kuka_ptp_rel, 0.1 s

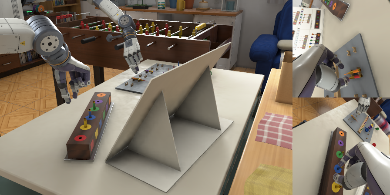R joints 69 80 -80 124 104 -53 -40, 397 -242 134, 0 0 -100, 25 97 0, 10, tips 15 29 124, 15 64 125, 6 43 74, -10 40 66, -22 39 60. L joints 95 59 -122 97 -48 31 83, 541 242 62, 37 -4 -93, 10 99 -1, 11, tips 15 -28 125, 15 -65 125, 6 -44 74, -10 -40 66, -21 -39 60. Torso joints 654. Base. Camera 651 -969 448, -5 92 -40, 100 5 0

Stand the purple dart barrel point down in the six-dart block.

R: GRIP(9.4)
L: PTP_REL {A1 -3.56, A2 1.78, A3 3.68, A4 -2.32, A5 3.06, A6 2.23, A7 -8.91}
L: GRIP(11.0)
